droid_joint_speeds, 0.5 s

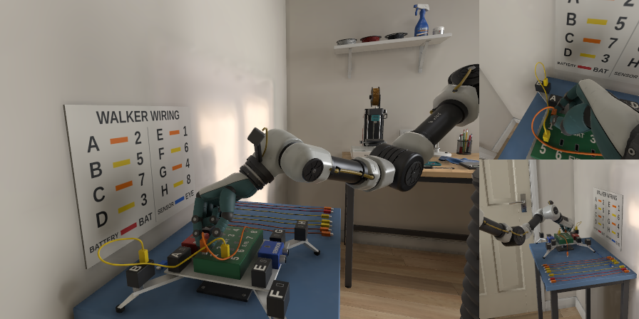R joints 55 17 54 -6 -57 68, 732 -445 102, 52 22 -83, 43 -90 4, 0, tips 16 36 124, 16 57 126, 7 45 63, -10 43 56, -22 42 51. Torso joints 280. Base. Camera 1010 -49 324, -67 -72 -16, -73 68 -4

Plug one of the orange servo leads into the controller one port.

[-0.03, 0.01, -0.01, 0.06, 0.05, -0.05, 1.00, 0.000, 0.000, 0.000, 0.000, 0.000, 0.000, 0.000, 0.000, 0.000, 0.000, 0.000, 0.000, 0.000, 0.000, 0.000, 0.000, 0.000, 0.000, 0.000]
